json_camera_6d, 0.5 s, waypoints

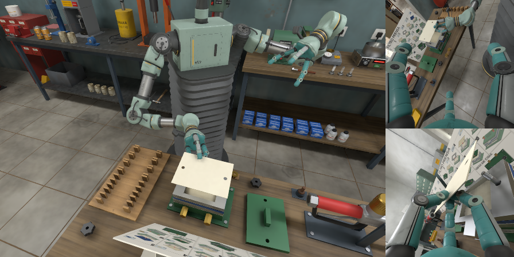R 26 111 744, 17 58 -80, 3 81 59, 0, tips 0 -10 147, 6 4 146, -6 4 145. L 379 -241 801, -70 71 11, -48 -58 66, 142, tips 0 82 147, 71 -41 147, -71 -41 147. Base. Camera 747, 0 -75 -66
{"right": {"position": [0.026, 0.111, 0.744], "rotation": [-0.984, 0.128, -0.121, 0.032, 0.806, 0.591], "gripper": 0.000, "thumb": [0.000, -0.010, 0.147], "index": [0.006, 0.004, 0.146], "middle": [-0.006, 0.004, 0.145]}, "left": {"position": [0.379, -0.241, 0.801], "rotation": [-0.533, -0.405, -0.743, -0.480, -0.578, 0.660], "gripper": 0.142, "thumb": [0.000, 0.082, 0.147], "index": [0.071, -0.041, 0.147], "middle": [-0.071, -0.041, 0.147]}, "base": [0.000, 0.000, 0.000]}

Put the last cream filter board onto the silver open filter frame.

{"right": {"position": [0.029, 0.115, 0.746], "rotation": [-0.984, 0.110, -0.138, 0.015, 0.833, 0.553], "gripper": 0.000, "thumb": [0.000, -0.002, 0.142], "index": [-0.002, -0.003, 0.141], "middle": [0.003, -0.003, 0.139]}, "left": {"position": [0.379, -0.241, 0.801], "rotation": [-0.533, -0.405, -0.743, -0.480, -0.578, 0.660], "gripper": 0.142, "thumb": [0.000, 0.082, 0.147], "index": [0.071, -0.041, 0.147], "middle": [-0.071, -0.041, 0.147]}, "base": [0.000, 0.000, 0.000]}
